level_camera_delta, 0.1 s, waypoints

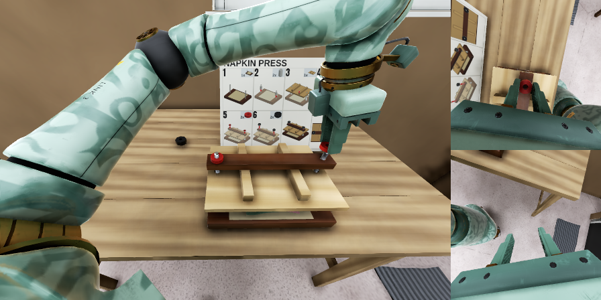R 394 210 -112, -2 91 42, 86 -20 47, 50. L 215 191 241, 25 97 -2, -6 -1 -100, 25. Base. Head 34 41. Camera 359, 0 66 75, 100 0 0

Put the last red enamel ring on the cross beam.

R500500499500500500500 L502502498500500500475 B500501500 E499500
